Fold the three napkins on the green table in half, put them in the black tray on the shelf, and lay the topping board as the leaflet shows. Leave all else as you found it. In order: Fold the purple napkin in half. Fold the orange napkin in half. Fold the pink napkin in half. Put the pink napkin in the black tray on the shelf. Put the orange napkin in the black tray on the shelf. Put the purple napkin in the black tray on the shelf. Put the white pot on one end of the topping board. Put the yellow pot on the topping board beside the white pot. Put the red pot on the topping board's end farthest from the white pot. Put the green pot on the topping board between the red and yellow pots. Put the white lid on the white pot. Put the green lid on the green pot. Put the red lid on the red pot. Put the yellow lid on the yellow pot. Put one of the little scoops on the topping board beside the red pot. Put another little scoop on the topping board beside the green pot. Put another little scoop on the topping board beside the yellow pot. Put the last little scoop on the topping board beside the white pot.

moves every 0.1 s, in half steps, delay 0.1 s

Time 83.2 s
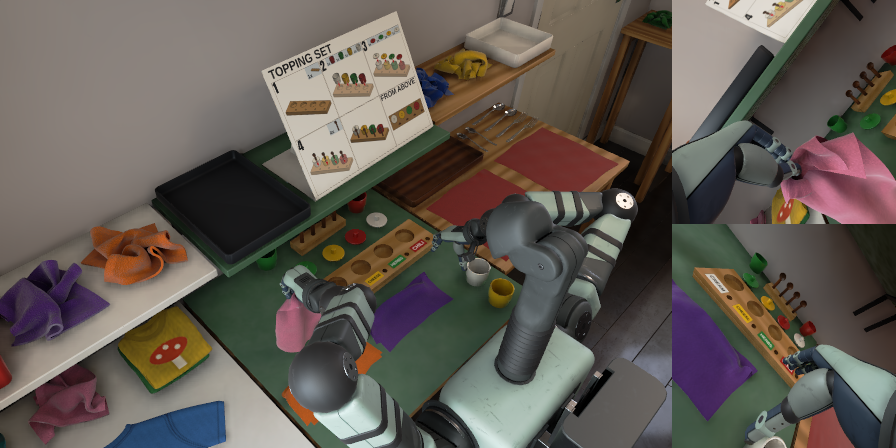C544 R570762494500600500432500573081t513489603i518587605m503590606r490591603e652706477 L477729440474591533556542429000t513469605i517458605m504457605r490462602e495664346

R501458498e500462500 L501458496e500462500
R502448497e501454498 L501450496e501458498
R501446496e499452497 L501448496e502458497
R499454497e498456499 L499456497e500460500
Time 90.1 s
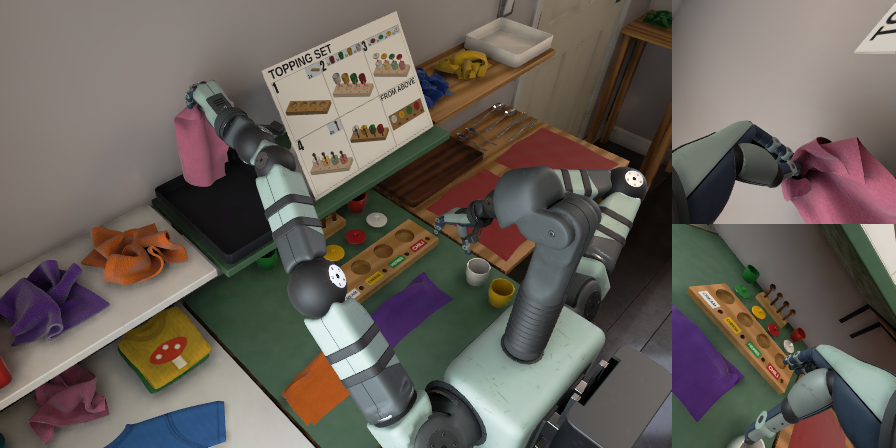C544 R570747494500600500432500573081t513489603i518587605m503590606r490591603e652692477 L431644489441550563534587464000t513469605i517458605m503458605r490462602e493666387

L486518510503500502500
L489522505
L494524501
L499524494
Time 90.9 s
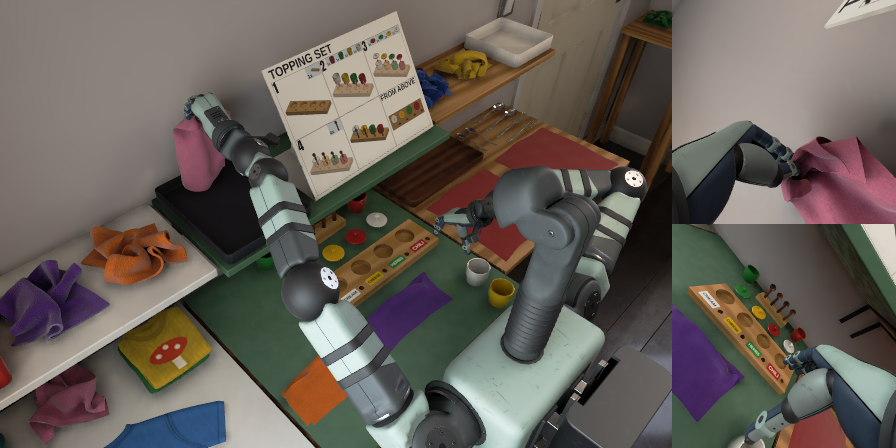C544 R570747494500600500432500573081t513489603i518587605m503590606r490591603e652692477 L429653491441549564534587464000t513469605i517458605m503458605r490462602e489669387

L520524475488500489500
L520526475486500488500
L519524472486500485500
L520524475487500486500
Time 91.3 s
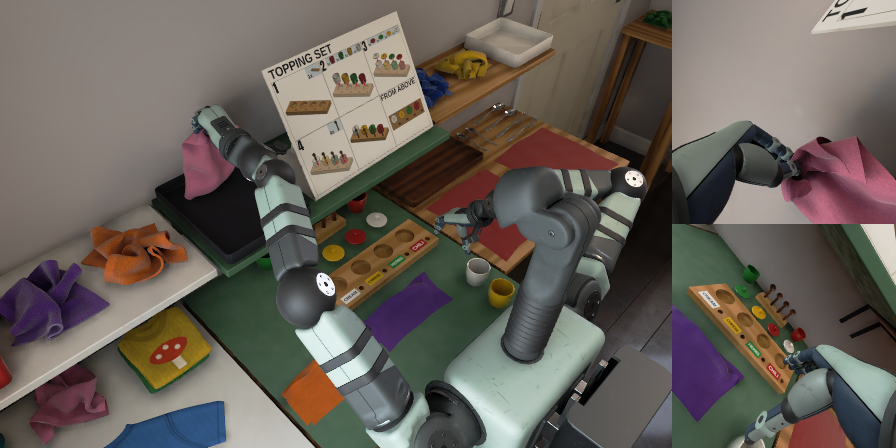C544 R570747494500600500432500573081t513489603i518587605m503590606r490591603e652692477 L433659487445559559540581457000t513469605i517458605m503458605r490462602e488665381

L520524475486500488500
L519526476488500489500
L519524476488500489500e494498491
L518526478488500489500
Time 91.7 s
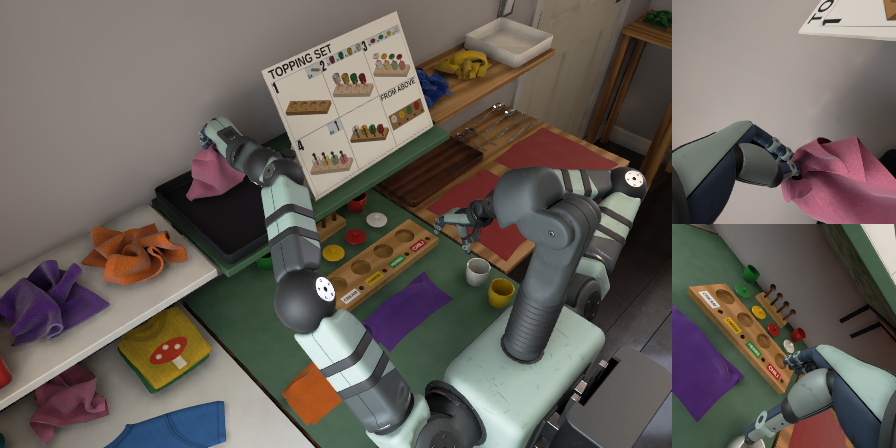C544 R570747494500600500432500573081t513489603i518587605m503590606r490591603e652692477 L437664482450569553547572449000t513469605i517458605m503458605r490462602e488662377

L518526478489500488500
L519524476489500488500
L519524476488500489500
L519524476488500489500
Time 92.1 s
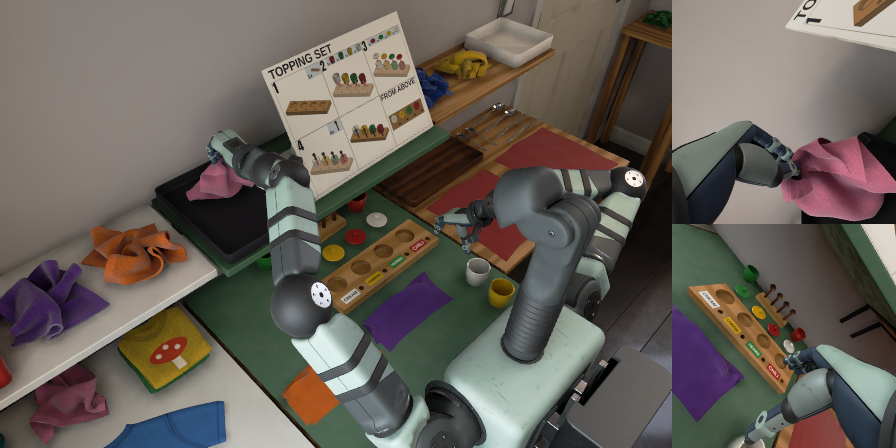C544 R570747494500600500432500573081t513489603i518587605m503590606r490591603e652692477 L441670478457577547553564444000t513469605i517458605m503458605r490462602e487662374

L516524477488500489500
L515524479488500489500
L515522481488500489500
L515522481488500489500
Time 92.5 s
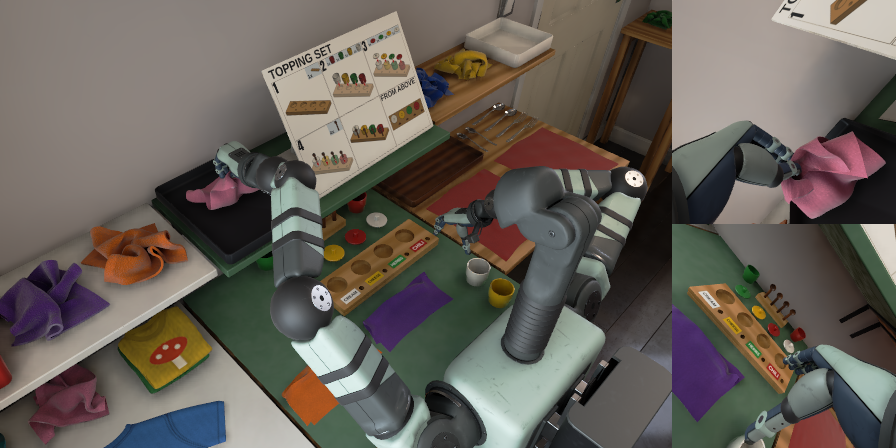C544 R570747494500600500432500573081t513489603i518587605m503590606r490591603e652692477 L445676474463584539557554438000t513469605i517458605m503458605r490462602e487660372

L515522481488500489500
L514522480490500490500
L515522481490500490500
L512520482491500489500
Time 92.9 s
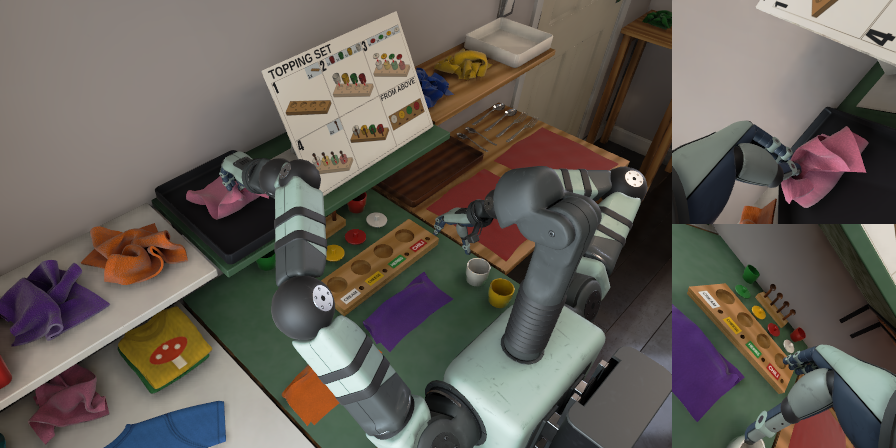C544 R570747494500600500432500573081t513489603i518587605m503590606r490591603e652692477 L449681470470590532561544434000t513469605i518458605m503457605r490462602e488660372

L514520483490500490500
L512522482490500490500
L511520484490500490500
L510520485490500490500
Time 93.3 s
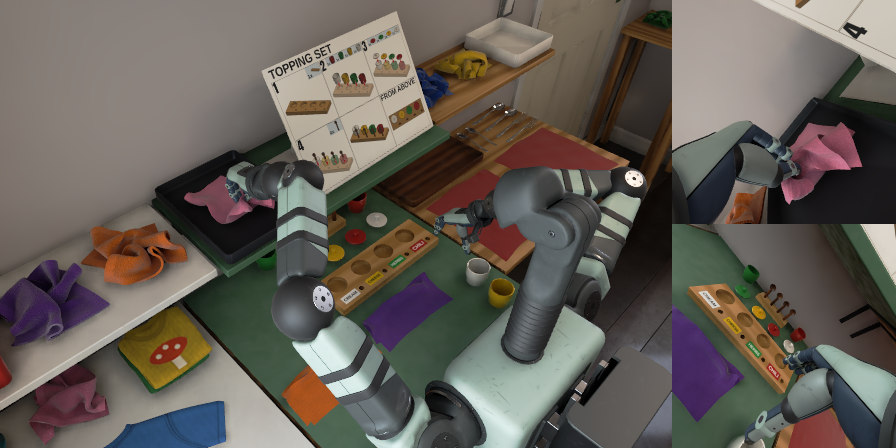C544 R570747494500600500432500573081t513489603i518587605m503590606r490591603e652692477 L452686467476594525564535431000t513468605i518458606m503457605r490462602e488660372

L509520487490500490500
L508522488490500490500
L508520488491500492500
L506520487491500492500
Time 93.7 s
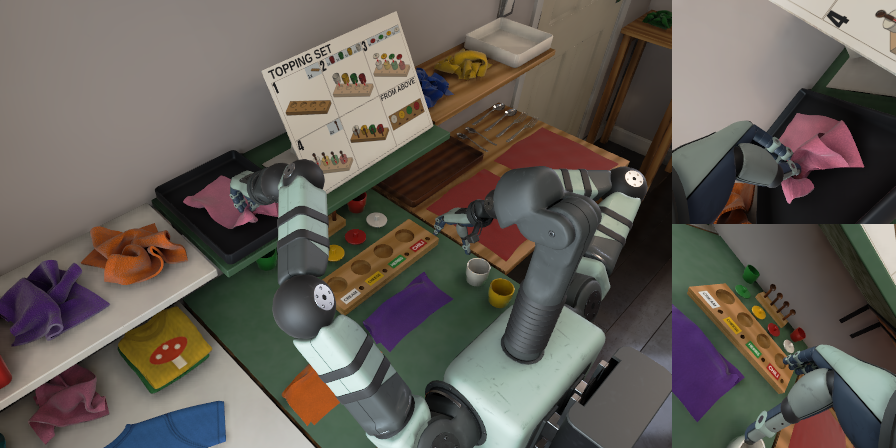C544 R570747494500600500432500573081t513489603i518587605m503590606r490591603e652692477 L454691465483597518566524429000t513468605i518458606m503457605r490462602e488660373

L506520487491500492500
L507520490491500492500
L507518490493500493500
L506518492493500493500
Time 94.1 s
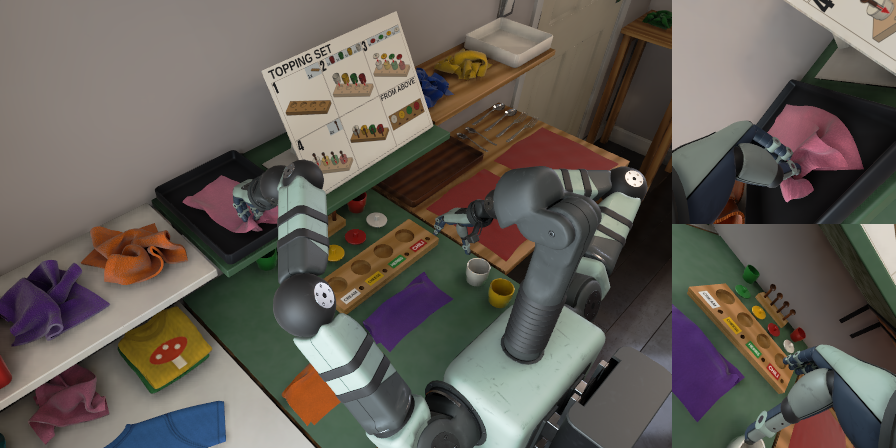C544 R570747494500600500432500573081t513489603i518587605m503590606r490591603e652692477 L456696463489599511567516428000t513468605i518458606m503457605r490462602e488660374

L503518492493500493500
L502512494
hold
L501502496498500499500
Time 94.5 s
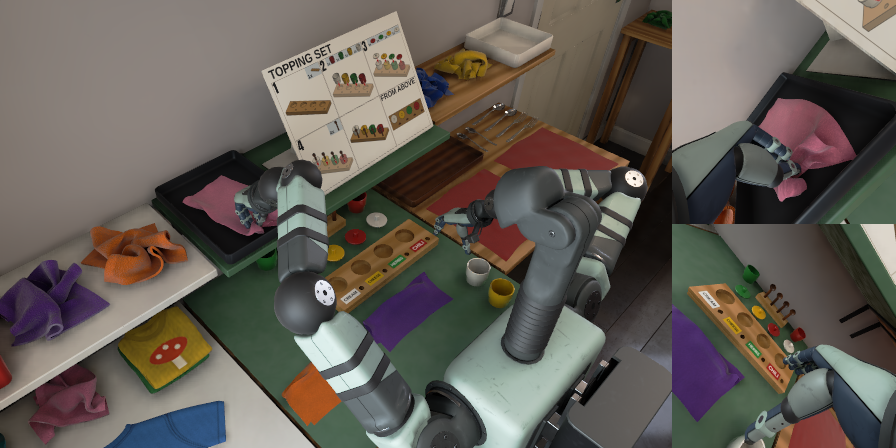C544 R570747494500600500432500573081t513489603i518587605m503590606r490591603e652691477 L457699462494600507568509427000t513468605i518458606m503457605r490462602e488661375

hold
hold
hold
Lt505464479
Lt503471485i498516492m501507496r499498500
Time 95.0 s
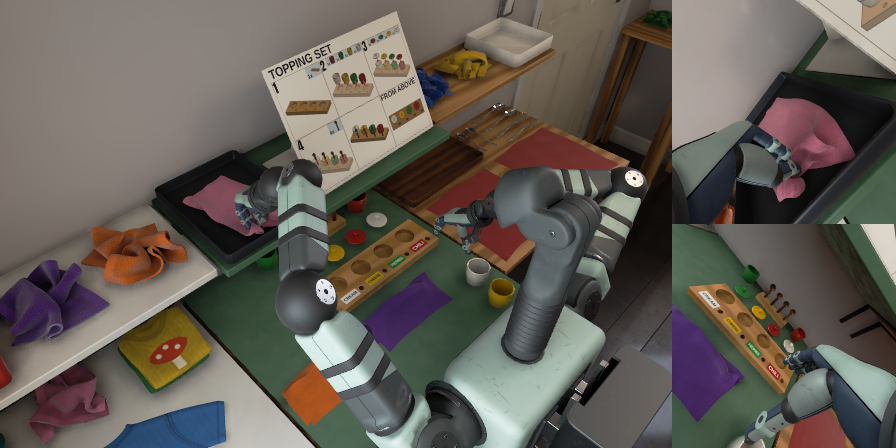C544 R570747494500600500432500573081t513489603i518587605m503590606r490591603e652691477 L457699462494600506568508427000t513468605i518458606m503457605r490462602e489661376

Lt501488495i500503498m501500499r499493501
Lt499500500i500493501m501495500r500491501
Lt499502500i499494500m501495500r500493500
Lt498503500i499496499m500496500r500495500
Lt499503500
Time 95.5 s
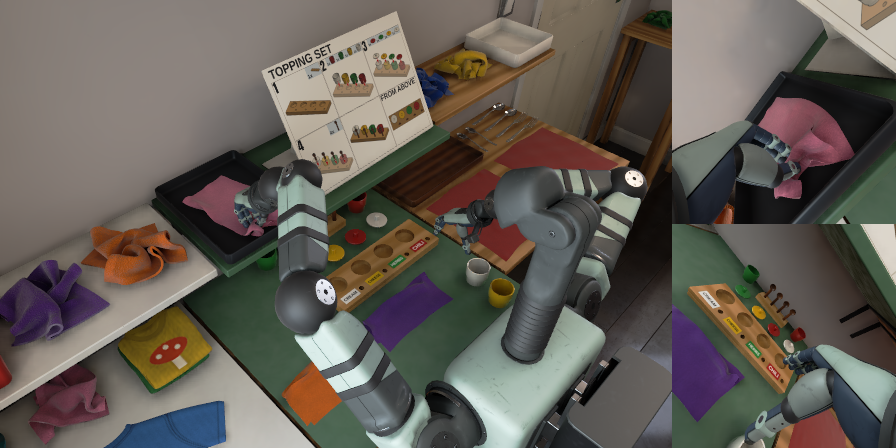C544 R570747494500600500432500573081t513489603i518587605m503590606r490591603e652691477 L457699462494600506568508427003t513468604i518452606m504453605r489454603e489661376

Lm500499500
Lt500504500i500499500m500498500r500498500
Lt500505500i500498500m500498500r500497500
Lt500504500m500498500
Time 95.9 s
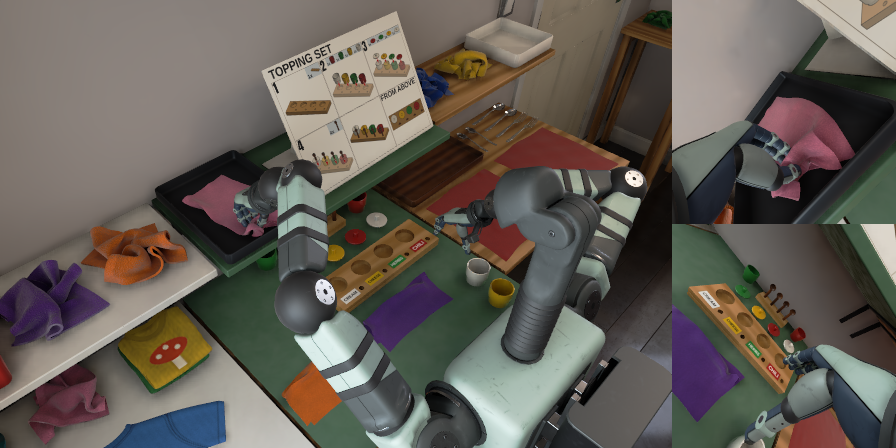C544 R570747494500600500432500573081t513489603i518587605m503590606r490591603e652691477 L457699462494600506568508427008t512471604i517450605m503451605r489451603e488661376

Lt500504500i500495500m500496500r500495500
hold
Lt500503500m500497500
Lt500503500m500498500r500498500
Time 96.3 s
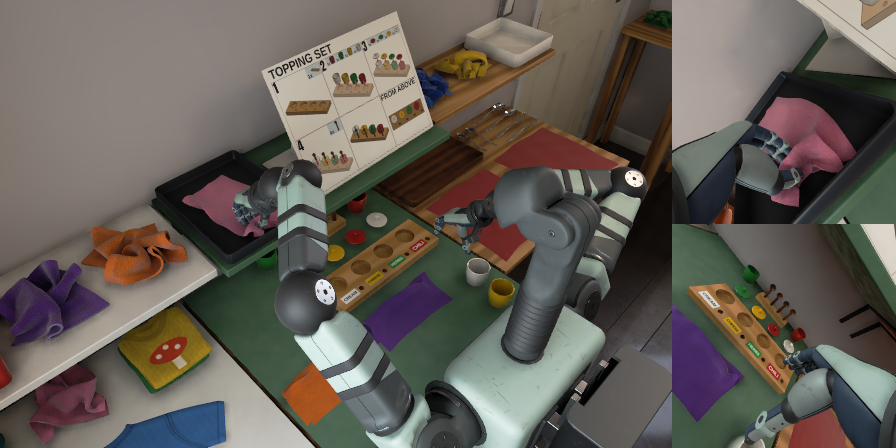C544 R570747494500600500432500573081t513489603i518587605m503590606r490591603e652692477 L457699462494600506568508427016t512475604i517446605m503447605r489446603e488661376

Lt500505500i500497500m500496500r500497500
Lt500503500m500497500
hold
Lt500501500i500498500m500498500r500498500
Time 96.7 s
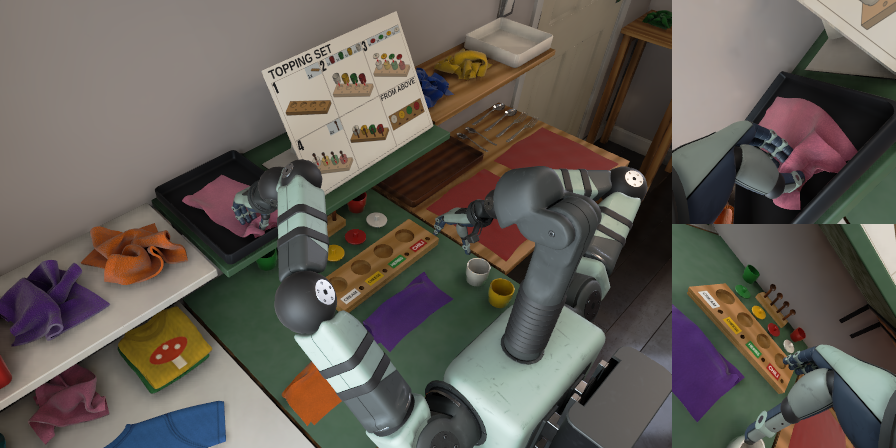C544 R570747494500600500432500573081t513489603i518587605m503590606r490591603e652692477 L457699462494600506568508427023t512479604i517443605m503443605r489443603e489661376

Lt500503500i500497500m500497500r500496500
hold
hold
Lt501502500i500498500m500498500
L499496497t501505501i500496500m500497500r500497500
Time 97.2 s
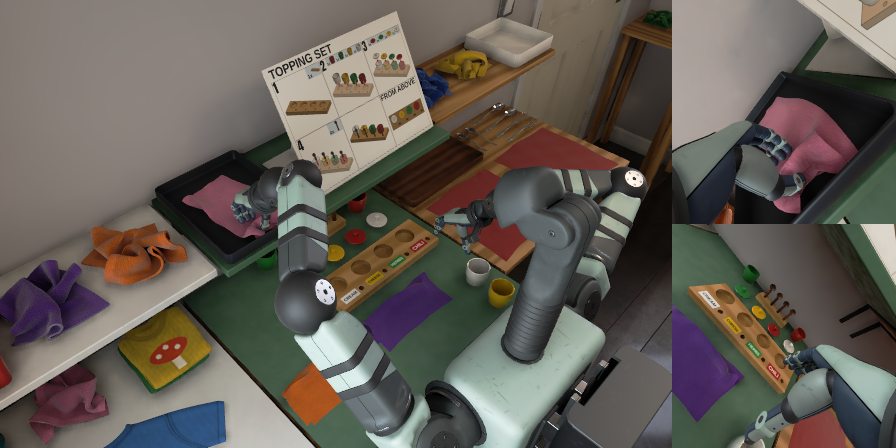C544 R570747494500600500432500573081t513489603i518587605m503590606r490591603e652692477 L457699462494600506568508427029t512482604i517440605m503440605r489439603e489661376

L498492496t501504501i500498500m500498500r500498500
L497486498t500505500i500495500m500495500r500495500
L498482499t500501500i500499500m500498500r501499500
L498478499t500503500i500496500m500496500r501496500
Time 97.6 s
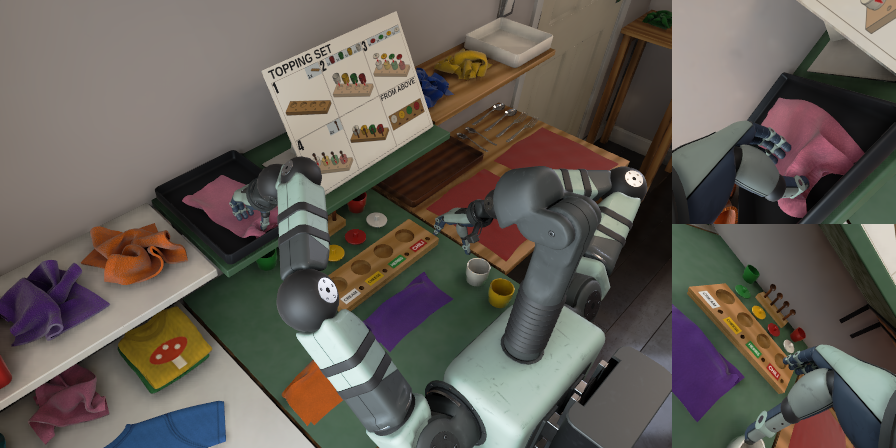C544 R570747494500600500432500573081t513489603i518587605m503590606r490591603e652692477 L456697462494600506568508427038t513486605i518436605m503436605r489435603e489661376

L499476497502500501500t500501500i500499500m500499500r500499500
L501474496t500504500i500495500m500496500r500495500
L500472493t500501500i500499500m500499500r500499500
L498468489502500501500t500504500i500496500m500496500r500496499
